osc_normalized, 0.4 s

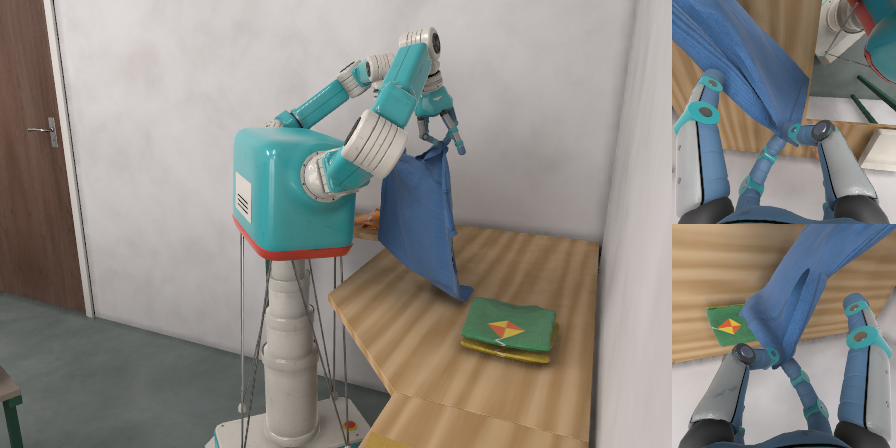R 242 -393 397, 35 6 -94, 94 -4 35, 0, tips 0 -7 120, 76 0 122, 0 6 119, -76 0 122. L 282 -68 345, 16 0 -99, -99 2 -16, 0, tips 0 7 120, 76 0 121, 0 -6 119, -75 0 122. Base. Camera -419 -1432 564, 35 89 -28, 93 -37 0

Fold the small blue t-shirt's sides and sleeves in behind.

[-0.054, 0.002, 0.044, 0.014, -0.022, -0.018, 1.00, 0.000, 0.000, 0.000, 0.000, 0.000, 0.000, 0.000, 0.000, 0.000, 0.000, 0.000, 0.000, -0.008, -0.007, 0.032, -0.005, -0.015, -0.017, 1.00, 0.000, 0.000, 0.000, 0.000, 0.000, 0.000, 0.000, 0.000, 0.000, 0.000, 0.000, 0.000, 0.000, 0.000, 0.000]
